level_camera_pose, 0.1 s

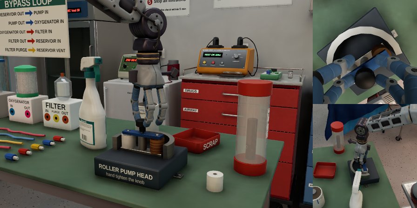R -22 209 812, 0 100 0, 47 0 -88, 30, tips 18 -23 147, 18 24 146, -18 24 146, -18 -24 147. Base. Camera 352, 0 20 98, 100 0 0
R494552453500600500547500412030t500500500i500500500m500500500r500500500 B500500500

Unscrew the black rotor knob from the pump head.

R493552454500600500573500432013t500508497i500487495m500486495r500515494
